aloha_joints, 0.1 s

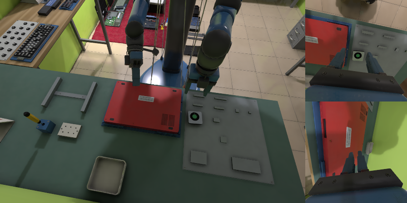R joints -4 -8 102 10 -37 67, 571 -157 84, 82 16 -54, 49 29 82, 14. L joints -14 30 76 0 -106 14, 592 90 117, 0 0 -100, 0 100 0, 63. Torso joints 725. Base. Camera 978 -31 633, -51 -7 -86, -16 99 2
[-0.242, 0.518, 1.332, -0.003, -1.850, 0.242, 0.67, -0.072, -0.134, 1.775, 0.174, -0.654, 1.174, 0.14, 0.725, 0.000, 0.000, 0.000]

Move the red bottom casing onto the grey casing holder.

[-0.241, 0.517, 1.334, -0.001, -1.848, 0.242, 0.67, -0.133, -0.264, 1.786, 0.244, -0.369, 1.169, 0.14, 0.725, 0.000, 0.000, 0.000]
